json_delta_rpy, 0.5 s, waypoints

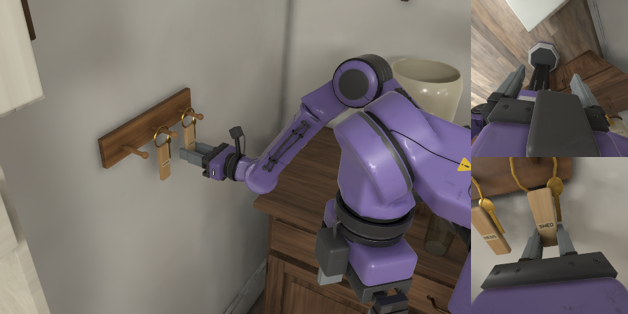R 503 -716 1092, 71 -71 0, -71 -71 0, 31. L 424 -27 1297, 0 0 -100, 0 -100 0, 94. Camera 626 252 1702, -21 -81 -54, -97 24 1

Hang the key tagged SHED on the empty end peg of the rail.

{"right": {"position": {"x": -35.2, "y": 63.9, "z": 12.3}, "rotation": {"roll": -0.2, "pitch": -0.2, "yaw": 0.0}, "grip": 0.00}, "left": {"position": {"x": -0.3, "y": 0.5, "z": 0.2}}}
